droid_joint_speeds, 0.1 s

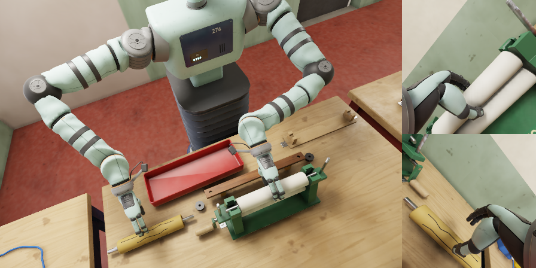R joints 64 91 -94 110 12 -31 110, 494 -408 97, 26 0 -97, 97 0 26, 56, tips 13 5 105, 18 73 106, 3 74 105. L joints 68 25 -74 93 33 -94 118, 568 -8 123, 42 0 -91, -91 0 -42, 45, tips 13 -10 105, 18 -68 105, 3 -69 105. Torso joints 290. Base. Camera 777 -208 796, -60 9 -80, 34 93 -15

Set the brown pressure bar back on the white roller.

[0.00, 0.00, 0.00, 0.01, 0.00, -0.01, 0.01, 0.30, 0.000, 0.000, 0.000, 0.000, 0.000, 0.000, 0.000, 0.000, 0.000, 0.00, 0.00, 0.00, 0.00, 0.00, 0.00, 0.00, 0.28, 0.000, 0.000, 0.000, 0.000, 0.000, 0.000, 0.000, 0.000, 0.000, 0.000, 0.000, 0.000, 0.00]
